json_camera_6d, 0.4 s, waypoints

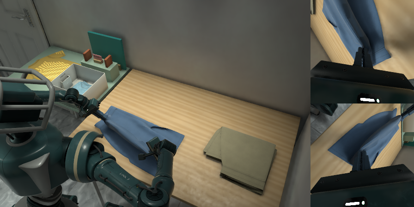R -14 219 1269, -28 22 94, -51 -86 5, 4. L -275 75 1501, 66 55 51, -75 44 50, 4. Base. Camera 1958, -6 -72 -69
{"right": {"position": [-0.014, 0.219, 1.269], "rotation": [-0.814, 0.466, -0.348, -0.511, -0.858, 0.046], "gripper": 0.004}, "left": {"position": [-0.275, 0.075, 1.501], "rotation": [-0.046, 0.712, -0.701, -0.746, 0.442, 0.498], "gripper": 0.004}, "base": [0.000, 0.000, 0.000]}

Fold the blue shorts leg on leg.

{"right": {"position": [-0.018, 0.259, 1.287], "rotation": [-0.761, 0.535, -0.368, -0.575, -0.818, -0.001], "gripper": 0.000}, "left": {"position": [-0.277, 0.098, 1.513], "rotation": [-0.119, 0.741, -0.661, -0.720, 0.394, 0.572], "gripper": 0.000}, "base": [0.001, -0.001, 0.001]}
